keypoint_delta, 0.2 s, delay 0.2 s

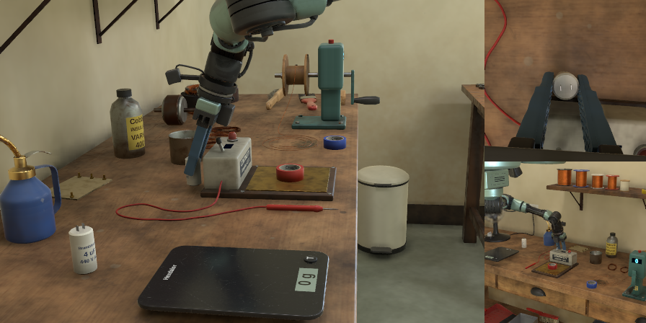R -105 322 1073, -34 94 7, 18 0 98, 27. Camera 371, -1 28 96, 100 4 0

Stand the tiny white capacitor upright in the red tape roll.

R505418503504500525494500475
